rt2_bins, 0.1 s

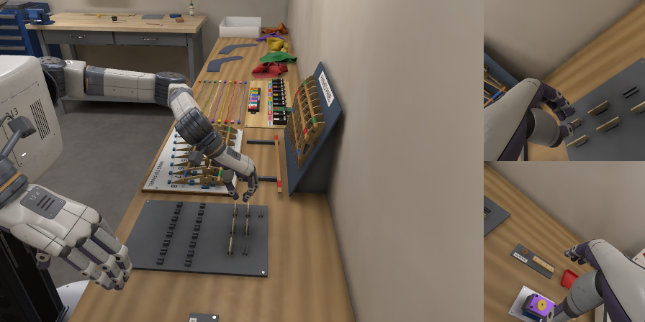R 450 -396 263, 0 -1 -100, 100 0 0, 96, tips 15 -12 123, 21 106 124, 4 106 125, -13 107 122, -28 104 102. L 641 6 83, 5 0 -100, -100 -1 -5, 9, tips 15 -35 124, 24 -59 125, 6 -59 125, -10 -41 66, -21 -39 60. Base. Camera 691 -707 646, -6 84 -54, 100 7 1

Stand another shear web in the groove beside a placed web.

0 128 128 128 128 128 128 0 128 128 128 128 128 128 128 128 128 128 128 128 128 128 128 132 117 124 128 128 128 229 128 128 128 128 128 128 128 128 128 128 128 128 128 128 128 128 128 128
